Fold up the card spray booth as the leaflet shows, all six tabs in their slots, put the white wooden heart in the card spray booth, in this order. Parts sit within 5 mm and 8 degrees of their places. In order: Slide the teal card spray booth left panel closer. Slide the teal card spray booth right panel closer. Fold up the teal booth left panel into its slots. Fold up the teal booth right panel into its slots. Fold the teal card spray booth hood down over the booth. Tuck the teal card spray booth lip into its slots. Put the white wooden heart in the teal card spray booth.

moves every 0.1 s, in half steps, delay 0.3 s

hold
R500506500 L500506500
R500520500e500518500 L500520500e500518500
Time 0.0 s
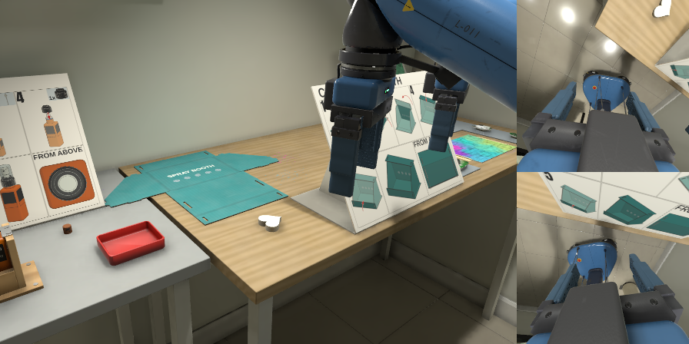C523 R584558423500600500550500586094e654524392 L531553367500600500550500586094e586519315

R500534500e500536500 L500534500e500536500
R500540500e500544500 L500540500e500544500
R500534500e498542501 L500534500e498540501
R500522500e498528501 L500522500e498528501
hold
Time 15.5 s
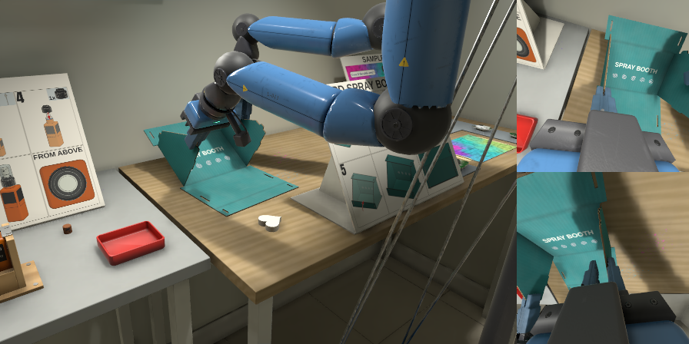C523 R488573499493600494574510566020e566510474 L463573456454572552574500567002e549534375

R500538494501496493500 L493592502
R503534500501498490500 L498572499
R505522504501500493500 L501548498
R505514504500500494500 L505536497491502492500
L504524498
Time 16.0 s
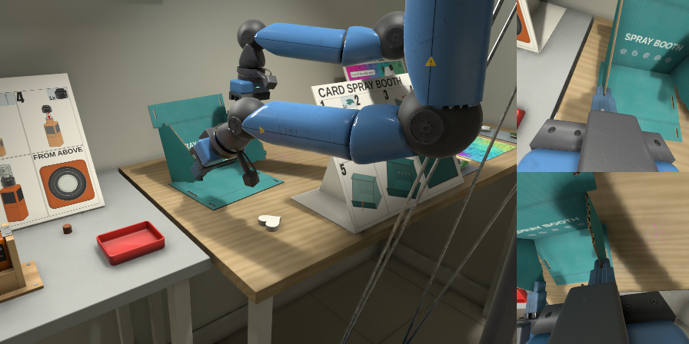C523 R493577493496600500573503568003e570515470 L465589451450569553573500569002e555533371

hold
R499504504
hold
R500504503
R506508500497498497500 L506518500495498496500
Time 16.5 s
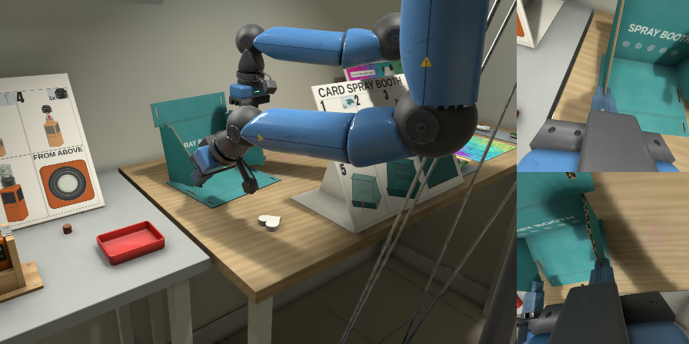C523 R494579494498600502573500569002e570515469 L466592451451570552573500568002e554533371

R512514495497496497500 L508518499495494496500
R516518490497496497500 L508522497495496496500
R516520488497498497500 L507526495495500496500
R515522486 L505528494495500496500
R515524486497500495500 L505530494
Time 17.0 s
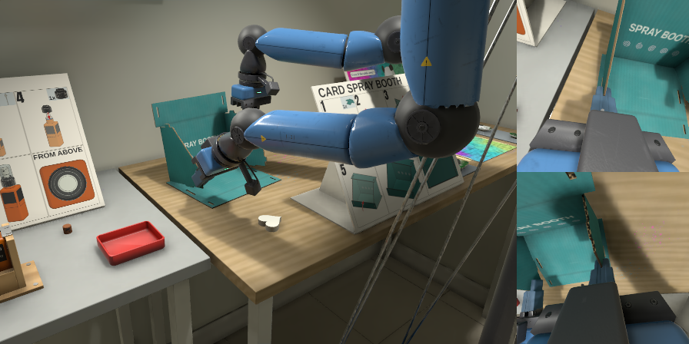C523 R494580493497600503571500570002e572517468 L466593451449568552571500570002e555533370

R513526488 L505532494
R513528488 L504534495
R511534491 L503534497
R508536494 L501534498
R504532498494500492500
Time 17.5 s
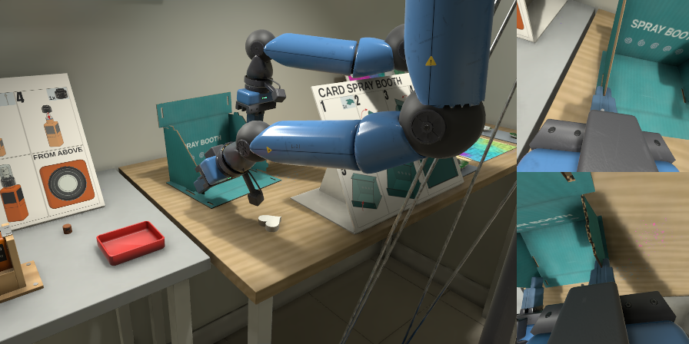C523 R497582491493600506571501570002e577520466 L467597450446565553571500571002e556533369

hold
hold
R502518501 L498512499
R503512500494500495500 L497508497494502495500
L497506497
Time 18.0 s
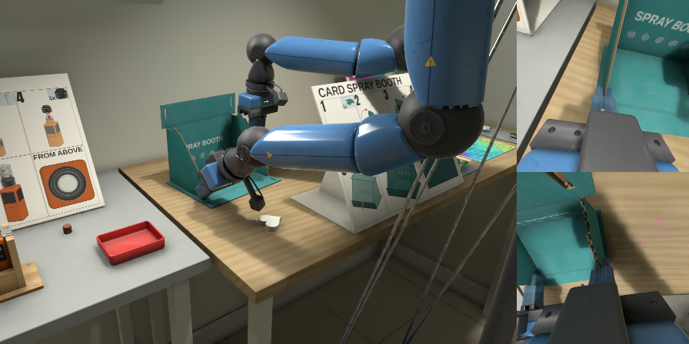C523 R498584490495600505571500570002e577520465 L468600449447567552571500571003e555533370

R503512500
L498506499
hold
hold
R503506500 L500502500
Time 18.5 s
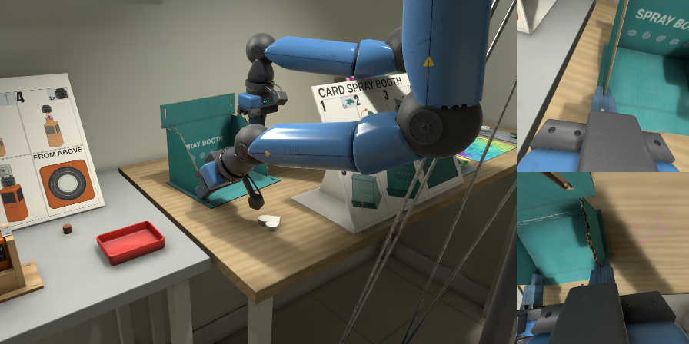C523 R498584489495600504571500570002e577521465 L468600449449568552571500570002e555533370

R501500498495500496516 L501500498497500497515
R503500497
hold
hold
hold
hold
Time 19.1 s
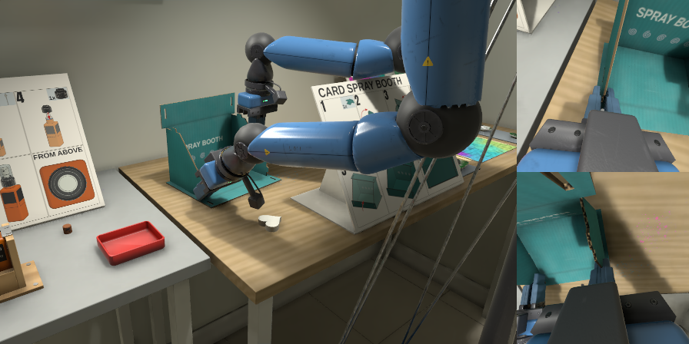C523 R498584489496600503571500570009e577521465 L468600449449569551571500570017e556533370

R499496502 L500498500
R500480500 L508488494
R500460500500500500482 L519478485500500500483
R494438498 L538472480500502497500
R483422495502500501500 L559470485499504492500
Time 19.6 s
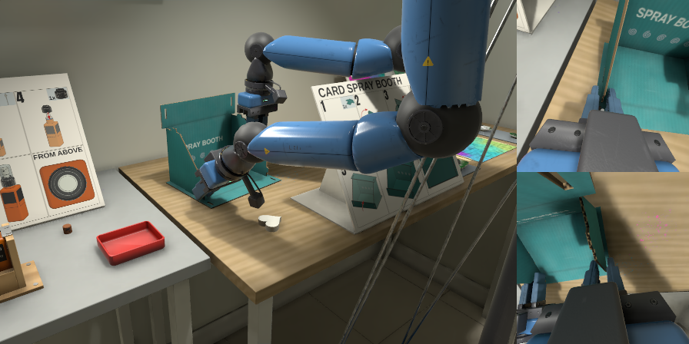C523 R498583489497600502571501570018e577520466 L468599449450570551571500570017e556533370

R456420493505502504500 L577488503499508486500
R429428491506502505500 L588508524497512482500
R414432492507500504500 L589516532497512479500
R410436496506500505500 L580516530497510479500
R411450505506500505500 L560514523498508485500
